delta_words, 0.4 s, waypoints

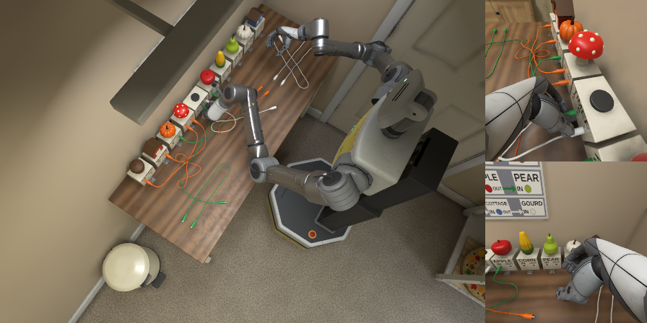R 215 1339 935, -43 84 -33, -61 0 79, 40, tips 14 23 134, 25 79 135, 6 79 135, -11 80 131. L -84 1480 701, -30 81 51, 47 -34 81, 0, tips 18 -41 122, 19 -62 123, 7 -49 68, -11 -46 60. Base. Camera 1513, 5 96 29, 100 -6 0

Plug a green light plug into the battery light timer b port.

R left 1 down 1 tipaway 0 close 1t500500500i500500500m500500500 L left 6 away 4 tipaway 0t502478489i504521487m500500499r500500500 B500500500
